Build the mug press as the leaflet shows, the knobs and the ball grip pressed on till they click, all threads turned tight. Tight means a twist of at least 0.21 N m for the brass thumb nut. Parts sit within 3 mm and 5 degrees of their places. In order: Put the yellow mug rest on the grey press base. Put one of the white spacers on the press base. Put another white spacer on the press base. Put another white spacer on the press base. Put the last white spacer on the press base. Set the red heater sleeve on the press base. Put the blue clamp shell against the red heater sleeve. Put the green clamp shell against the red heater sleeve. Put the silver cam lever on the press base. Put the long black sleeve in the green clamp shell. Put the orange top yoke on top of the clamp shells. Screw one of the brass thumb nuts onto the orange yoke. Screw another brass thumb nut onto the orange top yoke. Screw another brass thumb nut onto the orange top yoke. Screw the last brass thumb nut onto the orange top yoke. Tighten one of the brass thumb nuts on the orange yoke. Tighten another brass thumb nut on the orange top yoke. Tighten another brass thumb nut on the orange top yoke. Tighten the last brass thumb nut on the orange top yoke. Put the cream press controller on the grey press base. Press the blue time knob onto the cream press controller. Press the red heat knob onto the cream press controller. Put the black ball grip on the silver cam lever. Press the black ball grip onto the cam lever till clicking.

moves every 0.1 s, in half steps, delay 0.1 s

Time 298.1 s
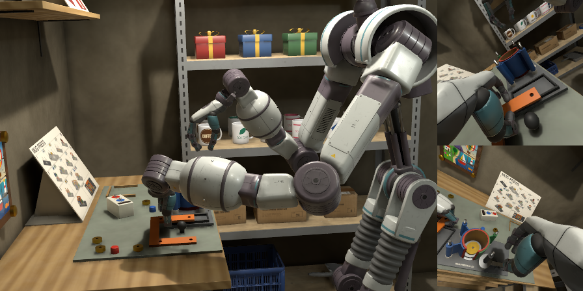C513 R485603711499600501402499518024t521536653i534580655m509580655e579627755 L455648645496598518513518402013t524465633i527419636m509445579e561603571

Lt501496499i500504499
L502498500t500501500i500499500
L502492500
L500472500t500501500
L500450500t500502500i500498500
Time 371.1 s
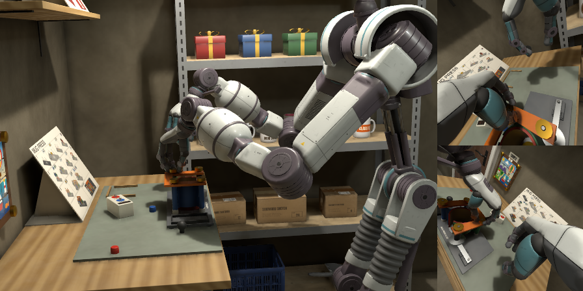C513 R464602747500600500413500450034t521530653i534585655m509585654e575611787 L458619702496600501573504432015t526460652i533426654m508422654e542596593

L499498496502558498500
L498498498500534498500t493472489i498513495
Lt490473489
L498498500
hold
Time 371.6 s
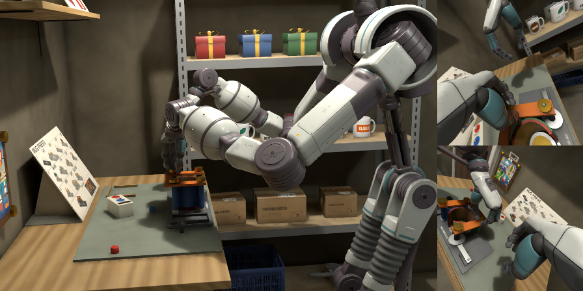C513 R464603747500600500413500450034t521530653i534585655m509585654e575611787 L458619702497600503545504411015t528459652i534426654m508422654e539592591

L498498500500506500500t489473489
L498500498500534500500
L496500497500560500500
L496498497502550500500t488473489i498512496
hold
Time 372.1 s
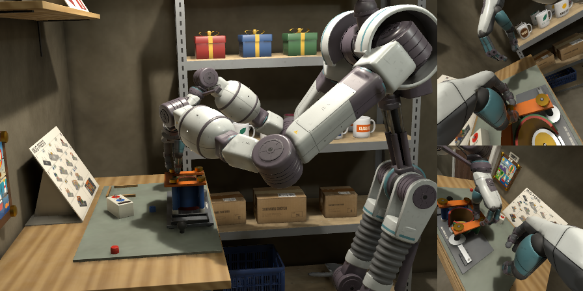C513 R464602747500600500413500450034t521530653i534585655m509585654e575611787 L458619702498600504521504402015t528459652i534426654m508422654e536588592

hold
Lt486473489
L498500500498508500500
L496500499498536500500
L496500499500560500500t485473488
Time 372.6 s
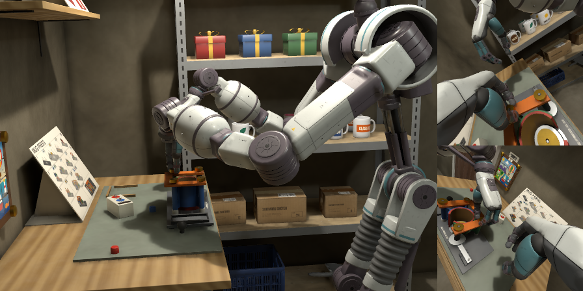C513 R465602747500600500413500450034t521530653i534585655m509585654e575611787 L458619702498600504510504401015t528459652i534426654m507422654e534586594

L496500499500550500500
L496500499500524500500
hold
hold
L500498502t495479493i498510497m501512495
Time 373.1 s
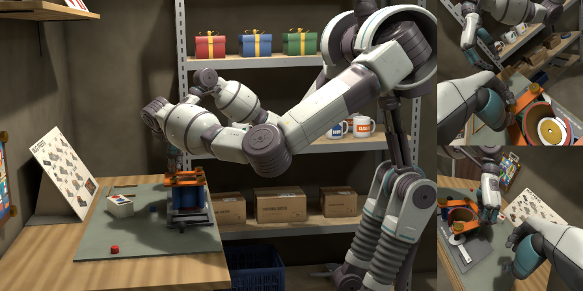C513 R464603747500600500413500450034t521530653i534585655m509585654e575611787 L458619701499600504489504401016t516460652i535425654m507422654e531583598

Lt502493499i499504499m500504499
L500496502t505500500i499500500m499500500
Lt505500500i500499500m500499500
L500494500
L502490500t502499500i500499500m500499500
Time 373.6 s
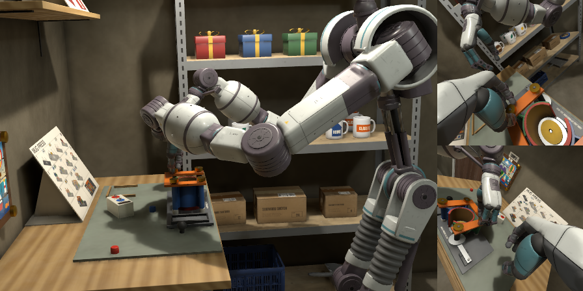C513 R464603747500600500413500450034t521530653i534585655m509585654e575611787 L457619702499600504488504401021t521463653i535422655m507420655e531583598

L504474501500498500500t501501499i500498499m500497499
L506460501500490500500t500506500i499492500m500493500e494486485
L516458503500472500500m501495500
L526470502500454498500i499495500
L532484501500444498500t500502501m501500500
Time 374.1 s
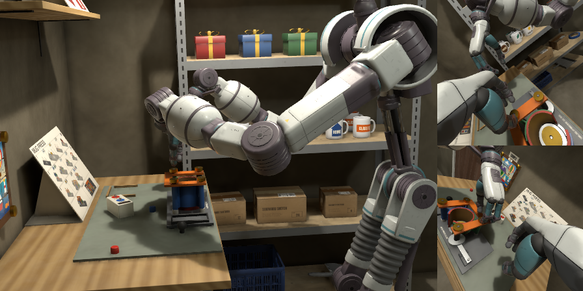C513 R464603747500600500413500450034t521530653i534585655m509585654e575611787 L461611702499600504506504400033t521468653i534415655m508415655e532582592

L532488501500442500500
L534492504500442500500
L534498506502442500500
L534502506502440500500
L534506506500440500500
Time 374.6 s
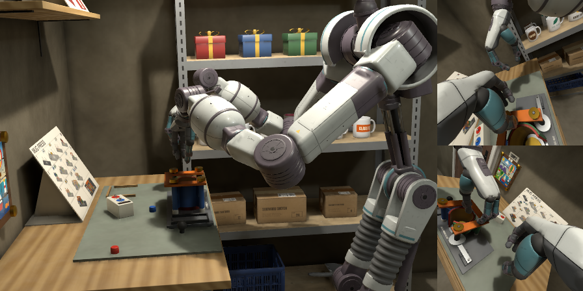C513 R464603747500600500413500450034t521530653i534585655m509585654e575611787 L469609703497600503555504417034t521469653i534415654m509415655e540591586

L534508506500442500500
L534510506498442500500
L534518506498440500500
L534524506498442502500
L528538505498452502500
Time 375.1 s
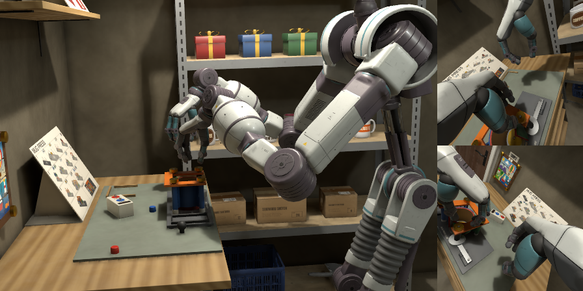C513 R464603747500600500413500450034t521530653i534585655m509585654e575611787 L477613704496600502590505456034t521469653i534415654m509415655e548602593

L522542504498464500500
L512532502498478500500
hold
L500502500
hold
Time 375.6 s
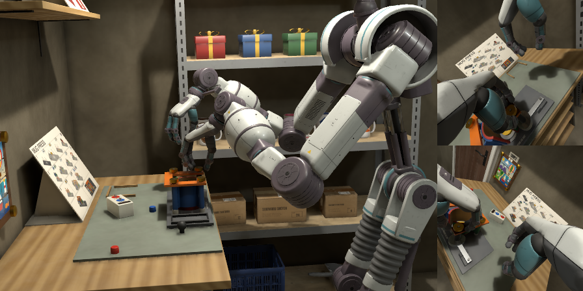C513 R464602747500600500413500450034t521530653i534585655m509585654e575611787 L480618704495600501596505472034t521469653i534415654m509415655e552607597

hold
hold
L500500498
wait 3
L502504502t501495500i500503500m500504500
L501506504t501494500i500504500m500505500
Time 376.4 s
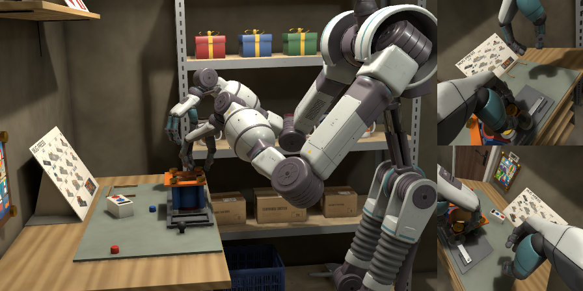C513 R464603747500600500413500450034t521530653i534585655m509585654e575611787 L480618704495600501596505472034t521469653i534415654m509415655e552607597

Lt500494500i500504500m500505500
Lt500495500i500504500m501505500
L500500500t500501500i500504500m501501500
Li500504500
Lt500501499i500505500
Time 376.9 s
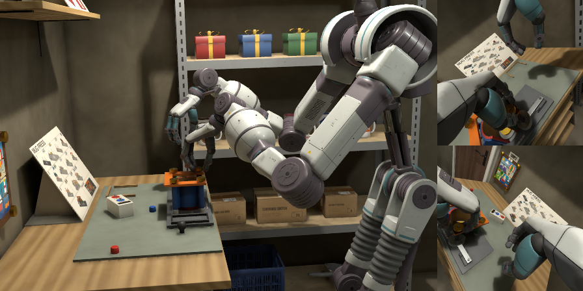C513 R464603747500600500413500450034t521530653i534585655m509585654e575611787 L480619704495600501596505472024t522465654i534421655m509419655e552607597

Lt500492498i500502499m499505498
L502500500500508500500t502479494i499507497m499511496
L502502498498546500500t503469490i498513495m499515494
L501500496500580500500t502476492i498511496m499513495
L499498496502564498500t501478493i498510497
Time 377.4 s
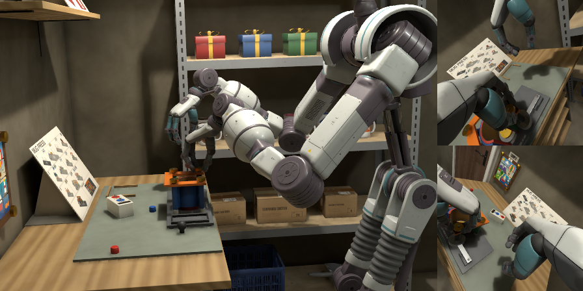C513 R464603747500600500413500450034t521530653i534585655m509585654e575611787 L481619704495600500588504453018t523460653i534423654m509421654e551605594

Lt500475491i498511496m500514494
Lt499472490i497513496m500515494
Lt498471489i497514496m500516494
L500498500500508500500
L500500498500540500500m500515493
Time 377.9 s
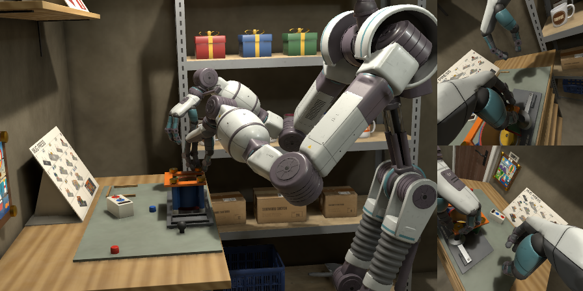C513 R464603747500600500413500450034t521530653i534585655m509585654e575611787 L481619704496600502576504436017t525460653i533424654m508422655e549601587

L501500496500572500500
L499500496502574500500
L498500498502558498500t497471489i498513495
L500498500500534498500
Lt494471489
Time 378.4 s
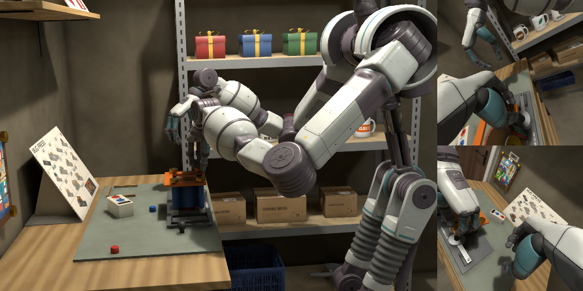C513 R464603747500600500413500450034t521530653i534585655m509585654e575611787 L480619703497600503536504407017t526460653i534423654m508422654e544592581

hold
hold
L500500500500538500500
L498500498500574500500t493471488
L498500498502578500500
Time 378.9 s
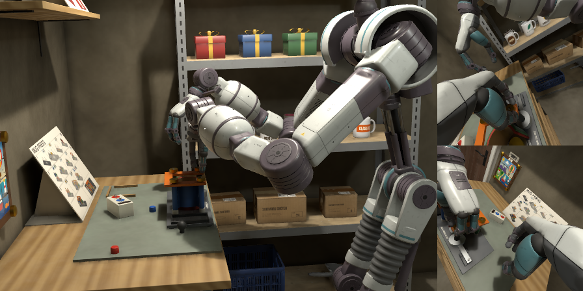C513 R464602747500600500413500450034t521530653i534585655m509585654e575611787 L480620703498600503512503401017t526460653i534424654m508422654e540588582

L498500500502560498500
L502498500500536498500t493472489
hold
hold
hold
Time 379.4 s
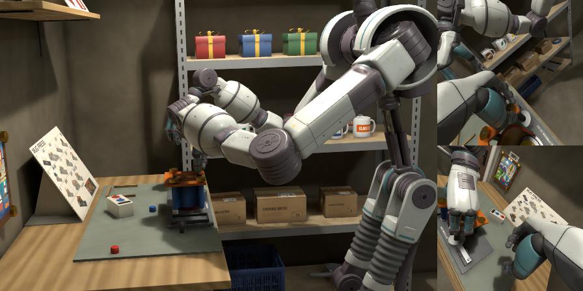C513 R464603747500600500413500450034t521530653i534585655m509585654e575611787 L479620703499600504484504401017t523459653i534422654m508423654e536585585

L504500501500536500500
L504500501500562500500
L504498501500552500500
hold
L506498499t493472489i498516495m501512495
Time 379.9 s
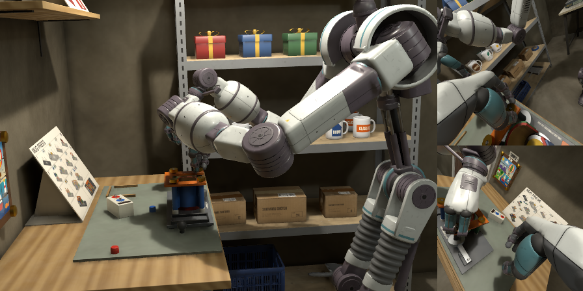C513 R464603747500600500413500450034t521530653i534585655m509585654e575611787 L479620703500600505457504410017t524460653i534421654m508424654e532581591

L506498499498504500500
hold
hold
L507498497500500500500t494478492i497512496m500509496
L507496497500498500500t498492498i499504499m500503499
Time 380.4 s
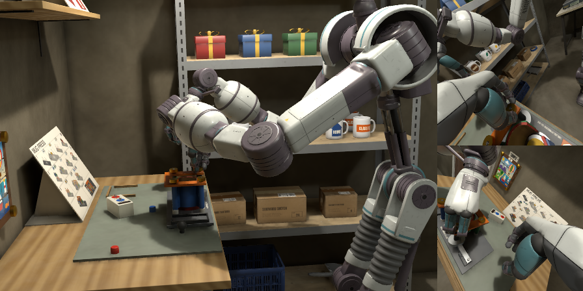C513 R464603747500600500413500450034t521530653i534585655m509585654e575611787 L479620703500600504457504410017t523460653i535421654m508424654e531581592

L506496499500498500500t500501500i500499500m500499500
L506496499500498500500
L506496499498496500500i500499500m501499500
L504498499498490500500t500500499
L504500499500476500500t500502499i500497500m500498499
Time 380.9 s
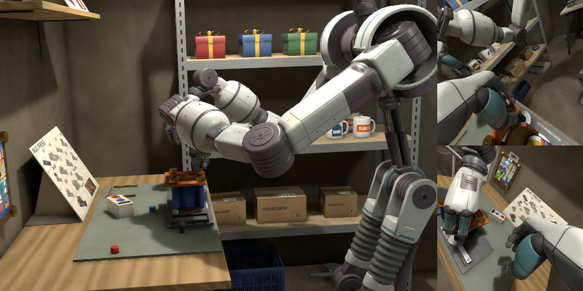C513 R464603747500600500413500450034t521530653i534585655m509585654e575611787 L480619703500600504460504408022t523463653i535420654m508420655e532581591

L504500499500456500500t499505500i500496500m500496499e523514461
L504500499500434500500t499505500i500497500m501495499
L502500498500418500500i499499500m501497500
L504502501500410500500t499501500
L504502503502408500500
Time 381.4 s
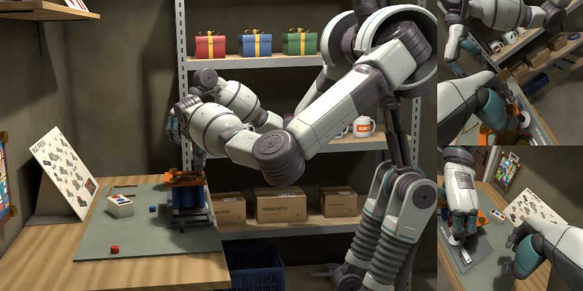C513 R464603747500600500413500450034t521530653i534585655m509585654e575611787 L480619703499600503509503400032t522468653i534416655m509416654e537585583

L503500505502410502500m500501500
L501500504502422502500
L500500502502442502500
L500500500500468502500
L500500500
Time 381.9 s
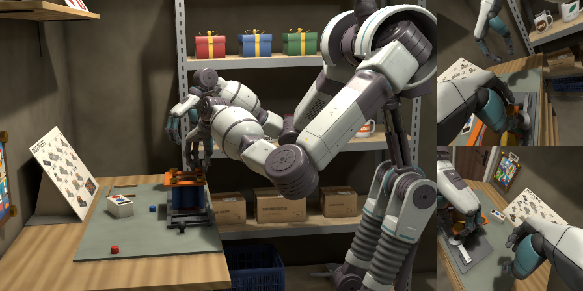C513 R464603747500600500413500450034t521530653i534585655m509585654e575611787 L481619704497600503568504427031t522468653i534416655m509416654e546595582

hold
hold
L500502500t499499500i500502500m500501500
L500502500t499496500i500505500m500504500
hold
Lt500496500i500505500m500504500
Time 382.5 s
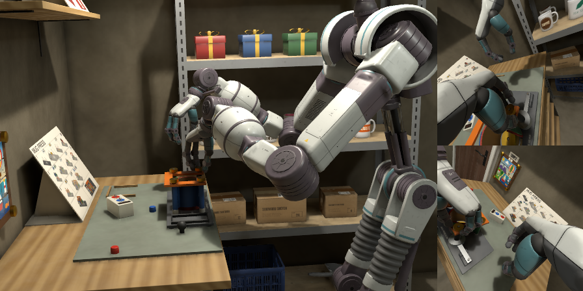C513 R464603747500600500413500450034t521530653i534585655m509585654e575611787 L481619704497600502569504427028t521467653i534418655m509418654e546596582

Lt500497500i500505500m500499500
Lt500497500i500501500
Lt501491498i499505498m500505498
Lt502482495i498509497m500511497
L500500500500506502500t502481494i498510497
L498500498500538502500t502481494i498510497m500510497
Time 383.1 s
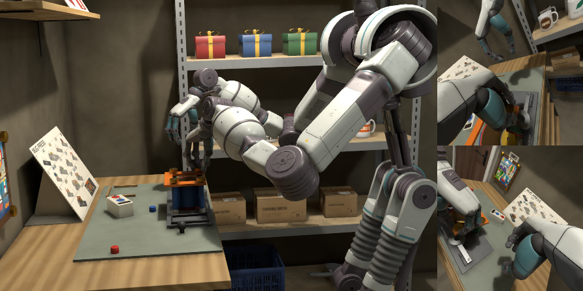C513 R464603747500600500413500450034t521530653i534585655m509585654e575611787 L481619704497600502568504427019t521462653i534423654m509420654e546596582

L498500498500570500500t503478492i498511496m499511495
L498500498502566498500t502477492i498512496m499512495
L500498498502536498500t499475491i498514495m500512495
L502498500t496474490i498516494
Lt495474490
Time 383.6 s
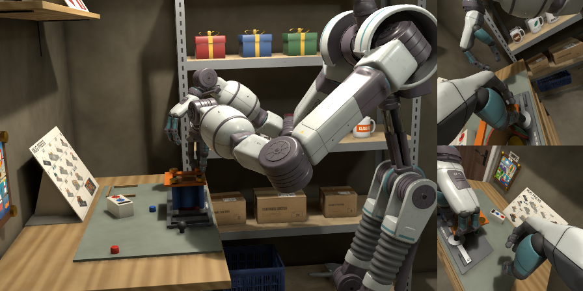C513 R464603747500600500413500450034t521530653i534585655m509585654e575611787 L480620704497600504535504406017t528460652i533423654m508423653e542588579

Lt494474490
L502500500500520500500
L502500500500552500500
L502498500500556500500t492475490
L500498498500532500500
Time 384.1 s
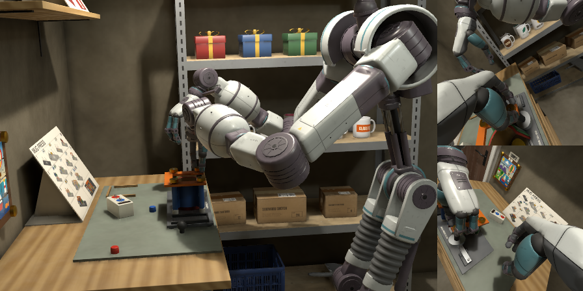C513 R464603747500600500413500450034t521530653i534585655m509585654e575611787 L480620704498600504514504401016t527459652i534424654m508422653e540586579

Lt492475490i498512496m500512495
hold
L496498499500502500500
L494498499498522500500t491476491i498509497
L494500497498552500500
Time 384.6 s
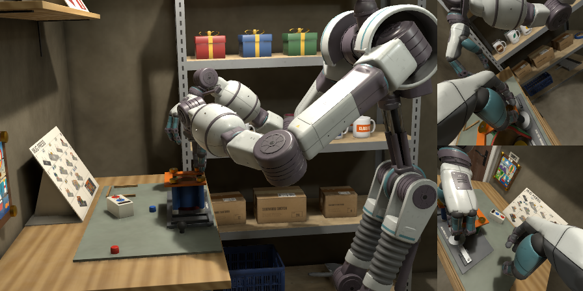C513 R465602747500600500413500450034t521530653i534585655m509585654e575611787 L481620703498600504501504400014t527458652i534427653m508421654e537584581

L494498499500556500500t490477490m500514494
L492498499500532500500
Lt486478491
Lt484478491
hold
